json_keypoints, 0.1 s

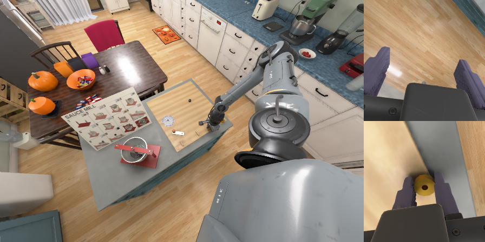R 163 -462 915, 0 0 -100, -74 67 0, 29. L 386 370 1331, 0 0 -100, 0 -100 0, 94. Base. Head -63 63. Camera 189 -56 1741, 21 -40 -89, -89 -45 0
{"right": {"points": [163.4, -462.6, 1035.3, 181.4, -478.7, 915.2, 145.2, -445.6, 915.3]}, "left": {"points": [385.6, 370.3, 1450.6, 385.6, 313.4, 1330.6, 385.5, 427.4, 1330.6]}, "base": [0.0, 0.0, 0.000], "head": [-1.101, 1.101]}

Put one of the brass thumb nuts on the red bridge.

{"right": {"points": [164.6, -461.5, 1053.0, 172.0, -467.7, 933.0, 157.2, -454.3, 933.0]}, "left": {"points": [385.5, 370.2, 1450.6, 385.6, 313.3, 1330.6, 385.5, 427.3, 1330.6]}, "base": [0.0, 0.1, 0.000], "head": [-1.099, 1.100]}
